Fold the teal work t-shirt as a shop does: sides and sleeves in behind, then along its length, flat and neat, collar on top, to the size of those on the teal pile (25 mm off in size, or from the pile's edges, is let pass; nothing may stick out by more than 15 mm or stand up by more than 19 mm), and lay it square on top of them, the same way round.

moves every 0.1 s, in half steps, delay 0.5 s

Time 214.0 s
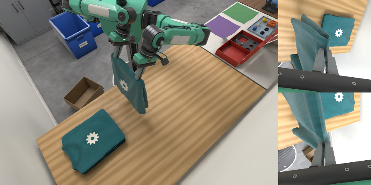C559 R451661404464588471431453445004e397622474 L481662366463588471431453445006e567657435

hold
B502499500
B503498500
B504497500
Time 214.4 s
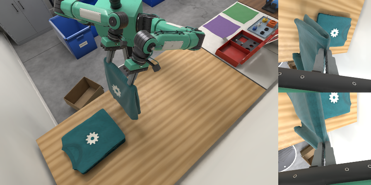C559 R444661397464588471431453445004e388622466 L474662360463588471431453445006e558657428

B505497500
B505497500
B505496500
B506495500
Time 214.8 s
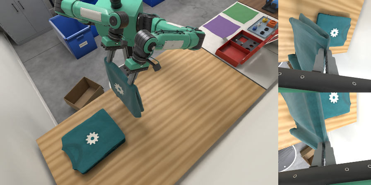C559 R444661398463588470431453445004e387622466 L474661360463588470431453445005e558657427

B507495500
B508495500
B508495500
B508495500
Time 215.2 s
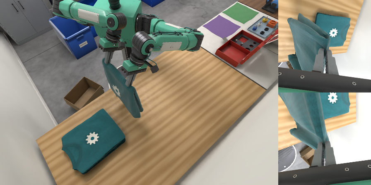C559 R442661396463588471431453445004e385622464 L472662358463588470431453445006e556657426

B508495500
B509494500
B509494500
B509494500
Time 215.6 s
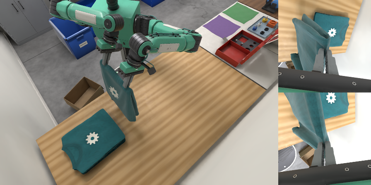C559 R439661393463588470431453445004e382622462 L469661356463588470431453445006e553657423

B509494499
B509494499
B509494500
B509494500
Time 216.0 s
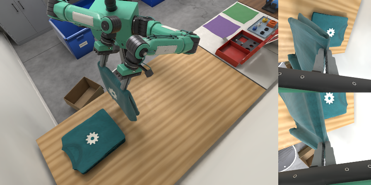C559 R436661391463588470431453445004e379622459 L466661353463588470431453445005e550657421

B509494500
B508495500
B508495500
B507495500
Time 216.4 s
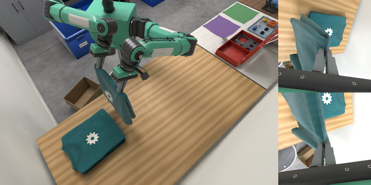C559 R432661388463588471431453445004e375622456 L462662350463588471431453445006e546657417

B507495500
B506496500
B506496500
B505496500
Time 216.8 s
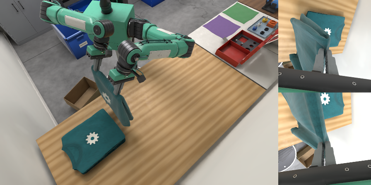C559 R428661385463588471431453445004e372622453 L458662347463588471431453445006e542657415

B505497500
B504498500
B503498500
B502498500
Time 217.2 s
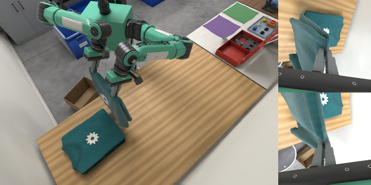C559 R426661383463588471431453445004e369622451 L456661345463588471431453445006e540657412

hold
hold
hold
hold
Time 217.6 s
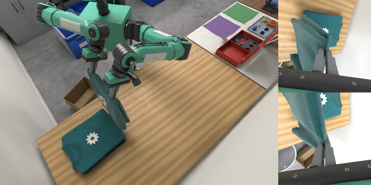C559 R424661381463588471431453445004e367622449 L454662343463588471431453445006e538657411

hold
hold
hold
hold
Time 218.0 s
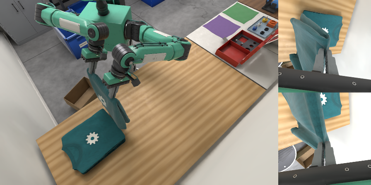C559 R424661381463588471431453445004e367622449 L453661343463588471431453445006e537657410

hold
hold
hold
hold
hold
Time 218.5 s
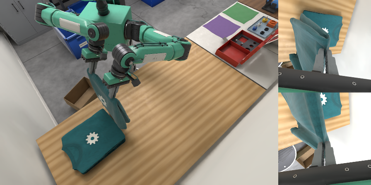C559 R424661381463588471431453445004e367622449 L453662343463588471431453445006e537657410

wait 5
R494498500 L494498500498500502500
R488498493498500502500 L488496493
R481498485496500506500 L481496485496500504500
R475496479494500508500 L475496479494500506500
R471496474494500508500 L473498474494500508500
R470496472494500508500 L472496472493500510500
R468498470491500510500 L468496472491500510500
